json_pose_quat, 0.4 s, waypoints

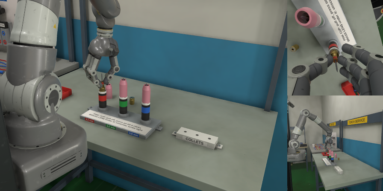R 469 208 150, -8 2 -100, -95 31 8, 8, tips 0 -16 176, 30 23 178, 0 15 179, -30 23 178. Camera -243 -601 570, 70 58 -41, 65 -76 3
{"arm": {"position": [0.469, 0.208, 0.150], "rotation": [0.026, 0.585, -0.810, -0.033], "gripper": 0.008, "thumb": [0.000, -0.016, 0.176], "index": [0.030, 0.023, 0.178], "middle": [0.000, 0.015, 0.179], "ring": [-0.030, 0.023, 0.178]}}

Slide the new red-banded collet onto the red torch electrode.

{"arm": {"position": [0.470, 0.208, 0.150], "rotation": [0.025, 0.585, -0.810, -0.033], "gripper": 0.009, "thumb": [0.000, -0.017, 0.176], "ring": [-0.030, 0.024, 0.178]}}
